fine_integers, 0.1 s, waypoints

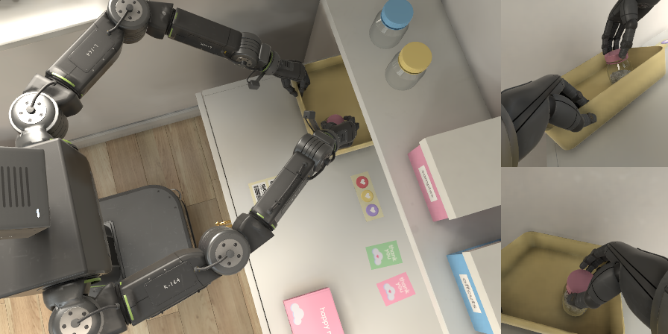R 733 90 85, 10 53 -84, 99 -15 2, 45, tips 13 9 105, 19 66 105, 3 68 106, -11 63 102, -24 63 92. L 676 213 42, 21 -38 -90, -93 20 -30, 0, tips 15 -30 104, 19 -42 105, 3 -41 103, -10 -39 103, -23 -41 92. Camera 409 -207 1203, 7 21 -97, 96 -28 0
73299,9038,8470,-20500,-17800,-6293,4516,1323,942,10460,1874,6623,10539,349,6813,10562,-1053,6281,10234,-2351,6324,9160,67573,21264,4192,18177,-23837,6731,0,1496,-2956,10440,1947,-4154,10533,330,-4086,10299,-1050,-3902,10255,-2296,-4070,9222

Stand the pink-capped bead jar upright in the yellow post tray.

73156,8696,9695,-20483,-17806,-6286,5226,1239,491,10455,1869,7159,10535,350,7350,10560,-1052,6981,10233,-2350,7027,9160,67775,21266,4210,18184,-23875,6766,45,890,-5036,9548,1621,-3141,10051,330,-4103,10309,-1042,-3985,10240,-2262,-4188,9206
